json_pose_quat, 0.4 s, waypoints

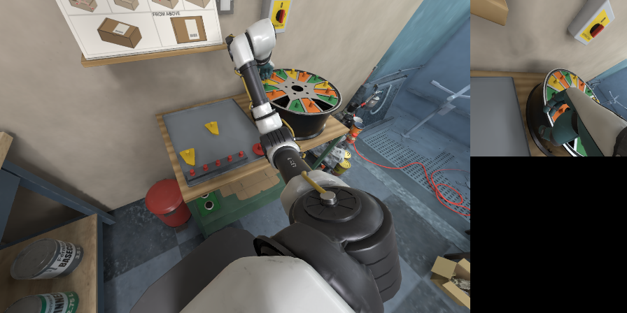R 522 -541 1029, 0 0 -100, 50 -86 0, 26, tips 15 26 125, 23 67 125, 6 68 126, -10 40 66, -22 39 59. Base. Head -40 49. Camera 95 -53 1371, 44 -42 -80, -63 -77 6
{"arm": {"position": [0.522, -0.541, 1.029], "rotation": [0.001, 0.965, 0.261, -0.002], "gripper": 0.026, "thumb": [0.015, 0.026, 0.125], "index": [0.023, 0.067, 0.125], "middle": [0.006, 0.068, 0.126], "ring": [-0.010, 0.040, 0.066], "little": [-0.022, 0.039, 0.059]}, "base": [0.000, 0.000, 0.000], "head": [-0.690, 0.851]}

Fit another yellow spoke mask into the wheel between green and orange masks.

{"arm": {"position": [0.522, -0.543, 1.029], "rotation": [0.000, 0.965, 0.260, -0.001], "thumb": [0.015, 0.027, 0.125], "little": [-0.021, 0.039, 0.059]}, "base": [0.000, 0.003, 0.033], "head": [-0.689, 0.851]}
